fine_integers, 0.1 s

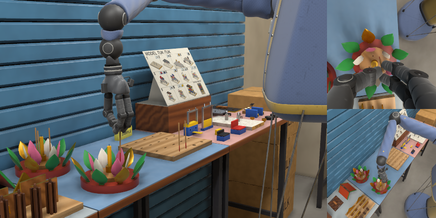R 652 5 175, -6 2 -100, -81 59 6, 0, tips 0 -9 176, 15 9 178, -15 6 177. Base. Camera 274 1370 503, 16 -97 -19, -99 -16 -1
65155,469,17517,14073,-27569,-740,0,0,-886,17618,1517,918,17836,-1517,640,17718,0,0,0

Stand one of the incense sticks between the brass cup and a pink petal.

66598,3791,16479,14912,-27124,-858,0,0,-599,17507,1517,514,17692,-1517,572,17699,5,0,-3
